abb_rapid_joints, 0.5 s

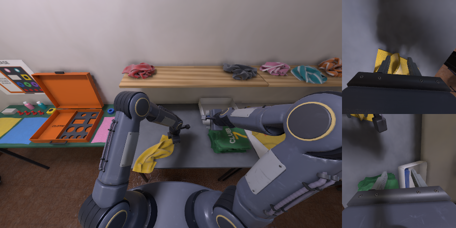R joints -37 19 -46 121 35 10 -135, 490 -228 220, 57 11 -81, 82 1 57, 66. L joints -28 62 -1 93 -28 38 -27, 447 -23 39, 0 0 -100, -98 -22 0, 47. Torso joints 519. Base. Head 0 48. Camera 52 -1 771, 67 0 -74, 0 -100 0
T_ROB_R: MoveAbsJ [-36.6,19.3,-46.2,121.5,34.7,10.4,-134.9], vmax, fine, tool0;
T_ROB_R: g_MoveTo 66.4;
T_ROB_L: MoveAbsJ [-27.6,61.6,-1.2,92.9,-27.6,38.1,-26.6], vmax, fine, tool0;
T_ROB_L: g_MoveTo 46.6;
Set_torso [519.3];
Set_base [0.0,0.0,0.0];
Set_head [0.1,47.9];

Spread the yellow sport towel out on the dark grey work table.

T_ROB_L: MoveAbsJ [-27.4,62.2,-1.3,92.7,-27.7,37.6,-26.6], vmax, fine, tool0;
T_ROB_L: g_MoveTo 6.6;
Set_base [0.0,0.2,0.0];
Set_head [0.3,47.9];
